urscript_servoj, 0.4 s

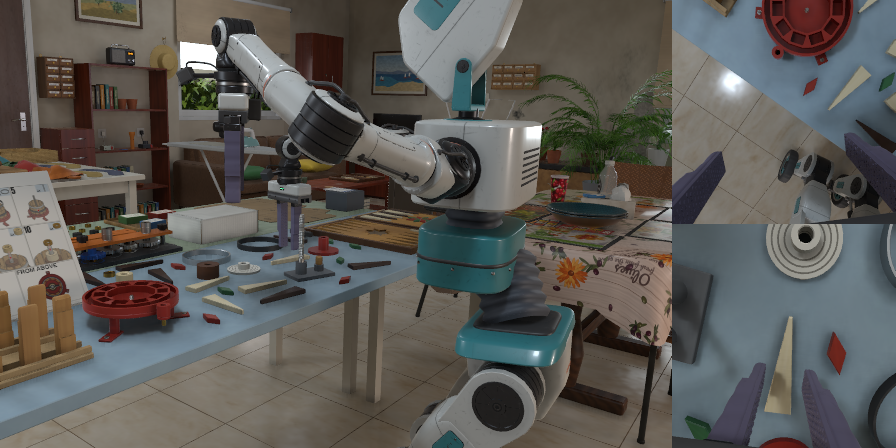R joints 92 13 -93 64 93 -88 -20, 558 -73 50, -1 -1 -100, 95 -32 -1, 40. L joints 146 74 -114 101 -69 116 -117, 359 420 271, 0 0 -100, 56 -83 0, 128. Torso joints 286. Base. Camera -293 1272 427, 46 -87 -20, -88 -47 3
servoj([1.5999, 0.2311, -1.6315, 1.1257, 1.6218, -1.5442, -0.3543]) # right
rq_move(176) # right
servoj([2.5403, 1.2843, -1.9937, 1.7649, -1.2072, 2.0187, -2.0365]) # left
rq_move(0) # left
set_torso([0.286])
set_base([0.000, 0.000, 0.0000])

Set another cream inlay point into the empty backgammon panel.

servoj([1.5853, 0.2381, -1.6328, 1.1324, 1.6107, -1.5252, -0.3597]) # right
set_base([0.000, 0.000, 0.0001])
